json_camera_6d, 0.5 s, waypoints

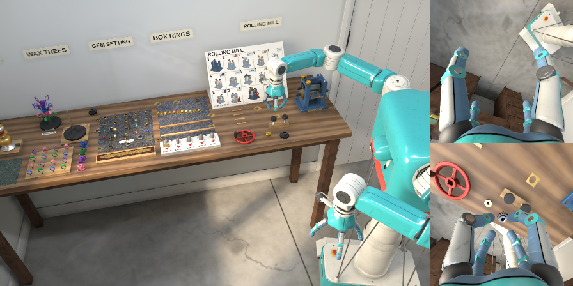R 283 -173 1816, 6 74 66, 100 -1 -8, 34, tips 0 -24 123, 24 0 123, 0 24 123, -23 0 123. L 374 285 1188, 4 74 67, 13 -67 74, 126, tips 0 73 123, 73 0 123, 0 -73 123, -73 0 123. Base. Camera 1252, -5 -74 -67
{"right": {"position": [0.283, -0.173, 1.816], "rotation": [0.052, -0.667, 0.743, 0.997, -0.014, -0.082], "gripper": 0.034, "thumb": [0.000, -0.024, 0.123], "index": [0.024, 0.000, 0.123], "middle": [0.000, 0.024, 0.123], "ring": [-0.023, 0.000, 0.123]}, "left": {"position": [0.374, 0.285, 1.188], "rotation": [-0.991, -0.055, 0.125, 0.129, -0.666, 0.735], "gripper": 0.126, "thumb": [0.000, 0.073, 0.123], "index": [0.073, 0.000, 0.123], "middle": [0.000, -0.073, 0.123], "ring": [-0.073, 0.000, 0.123]}, "base": [0.000, 0.000, 0.000]}

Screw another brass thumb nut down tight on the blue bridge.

{"right": {"position": [0.259, -0.077, 1.853], "rotation": [-0.432, -0.581, 0.689, 0.901, -0.319, 0.296], "gripper": 0.034, "thumb": [0.000, -0.024, 0.123], "index": [0.024, 0.000, 0.123], "middle": [0.000, 0.024, 0.123], "ring": [-0.023, 0.000, 0.122]}, "left": {"position": [0.374, 0.285, 1.188], "rotation": [-0.991, -0.055, 0.125, 0.129, -0.666, 0.735], "gripper": 0.126, "thumb": [0.000, 0.073, 0.123], "index": [0.073, 0.000, 0.123], "middle": [0.000, -0.073, 0.123], "ring": [-0.073, 0.000, 0.123]}, "base": [0.000, 0.000, 0.000]}
